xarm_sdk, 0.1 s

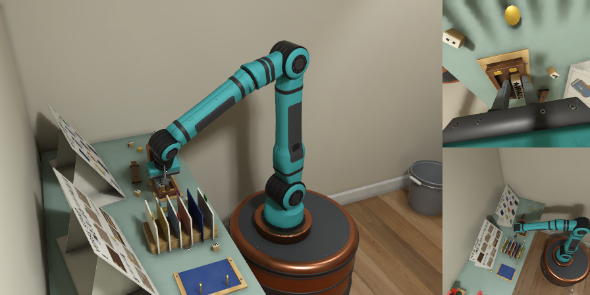R 605 -23 49, -2 -37 -93, 100 -5 0, 26. Camera 983 1247 960, -38 -78 -50, -90 44 -1
arm.set_servo_cartesian([604.7, -23.1, 48.7, -180.0, 21.5, 86.9])
arm.set_gripper_position(202)

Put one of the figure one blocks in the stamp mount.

arm.set_servo_cartesian([600.0, -35.4, 85.5, -179.9, 22.5, 86.4])
arm.set_gripper_position(264)
